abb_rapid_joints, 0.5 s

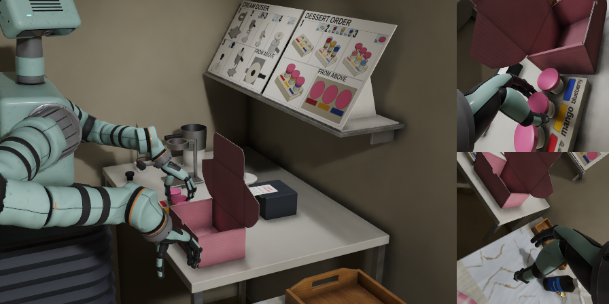R joints -65 68 39 140 78 -43 18, 221 -410 135, 0 0 -100, 97 23 0, 64, tips 12 1 105, 18 77 105, 3 77 105. L joints 39 43 -53 118 53 -80 63, 419 83 63, 0 0 -100, -84 54 0, 43, tips 12 -9 104, 18 -64 105, 3 -65 105. Torso joints 298. Base. Camera -151 -1417 765, 41 85 -33, 90 -44 1
T_ROB_R: MoveAbsJ [-65.4,68.2,39.1,140.0,78.1,-42.8,18.0], vmax, fine, tool0;
T_ROB_R: g_MoveTo 64.0;
T_ROB_R: Set_thumb [12.5,0.7,104.5];
T_ROB_R: Set_index [18.0,77.1,105.4];
T_ROB_R: Set_middle [3.5,77.4,105.0];
T_ROB_L: MoveAbsJ [38.6,43.0,-53.1,118.0,53.3,-80.1,62.5], vmax, fine, tool0;
T_ROB_L: g_MoveTo 42.9;
T_ROB_L: Set_thumb [12.4,-9.4,104.3];
T_ROB_L: Set_index [17.8,-64.5,105.5];
T_ROB_L: Set_middle [2.7,-65.2,105.3];
Set_torso [297.8];
Set_base [0.0,0.0,0.0];

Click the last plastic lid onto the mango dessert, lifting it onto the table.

T_ROB_R: MoveAbsJ [-65.5,68.2,39.3,140.0,78.2,-42.7,18.0], vmax, fine, tool0;
T_ROB_R: g_MoveTo 63.6;
T_ROB_R: Set_thumb [12.5,1.5,104.5];
T_ROB_R: Set_index [18.0,77.3,105.4];
T_ROB_R: Set_middle [3.4,77.2,105.0];
T_ROB_L: MoveAbsJ [39.6,43.7,-52.5,119.7,55.5,-82.4,63.9], vmax, fine, tool0;
T_ROB_L: g_MoveTo 28.1;
T_ROB_L: Set_thumb [14.1,-34.2,99.5];
T_ROB_L: Set_index [17.0,-48.8,102.4];
T_ROB_L: Set_middle [4.0,-55.3,103.1];
Set_base [0.0,0.1,0.0];
